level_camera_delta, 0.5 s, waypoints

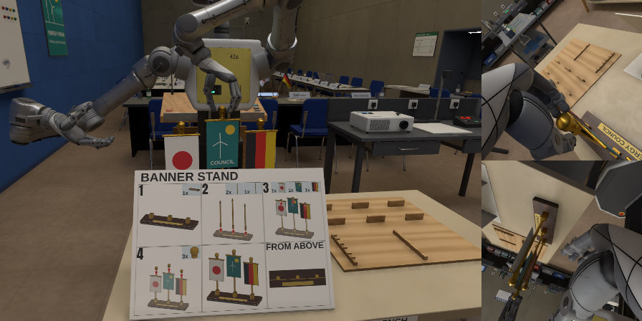R -440 216 1012, 94 -33 -8, 34 93 16, 104, tips 9 -10 133, 25 112 135, 7 113 135, -11 113 131. L -55 155 1000, -1 100 0, -99 -1 12, 32, tips 15 -27 134, 24 -74 135, 7 -75 135, -11 -75 132. Base. Camera 509, 1 31 95, 100 -2 0

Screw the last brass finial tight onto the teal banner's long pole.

R500500500 L501500498501372500500t500501500m500500500 B500500500
